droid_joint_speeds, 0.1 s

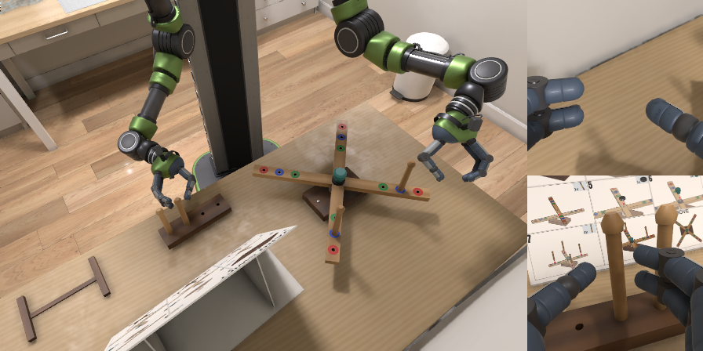R joints 41 -19 87 91 -83 -21, 465 -279 102, 100 5 -3, 5 -100 0, 30, tips 0 -24 146, 12 23 147, -12 23 147. L joints 24 29 73 65 -96 34, 733 312 230, 76 -31 -57, -37 -93 0, 44, tips 0 31 129, 12 -30 131, -12 -30 131. Torso joints 677. Base. Camera 1039 -211 874, -58 17 -80, 33 94 -4

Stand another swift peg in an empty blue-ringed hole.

[-0.17, 0.12, -0.11, 0.07, 0.16, 0.00, 0.82, 0.000, 0.040, -0.010, 0.000, -0.030, -0.010, 0.000, -0.030, -0.010, 0.00, 0.00, 0.01, 0.00, 0.00, 0.00, 0.65, 0.000, 0.000, 0.000, 0.000, 0.000, 0.000, 0.000, 0.000, 0.000, 0.000, 0.000, 0.000, 0.00]
